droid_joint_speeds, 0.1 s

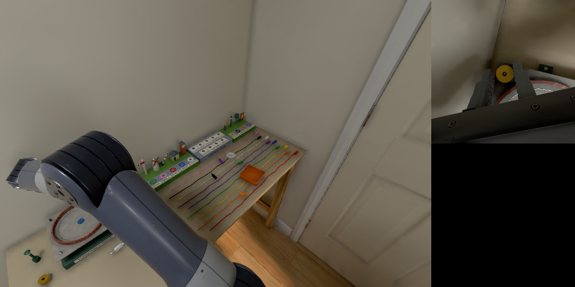R joints -24 47 63 -30 68 94, 619 139 868, 25 -39 -89, -85 -53 -1, 31. Torso joints 390. Base. Camera 6 97 1428, 59 -52 -62, -66 -75 0

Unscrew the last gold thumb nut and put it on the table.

[0.00, 0.02, -0.02, 0.00, 0.02, 0.00, 0.88, 0.000, 0.000, 0.000, 0.00]
